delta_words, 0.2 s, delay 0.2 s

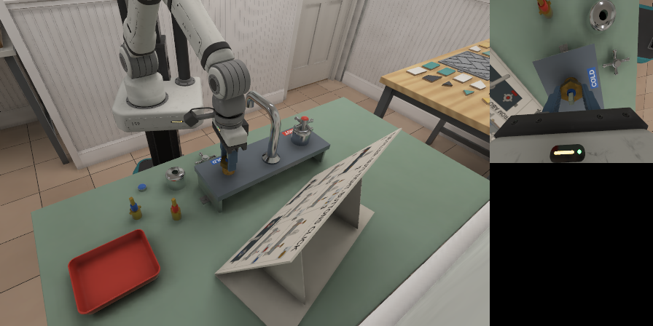R -18 481 523, 0 100 0, -40 0 92, 39. Camera 1414, 3 68 73, 100 -5 0

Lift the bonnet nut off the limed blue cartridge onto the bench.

R up 2 ccw 49 tipleft 1 close 10
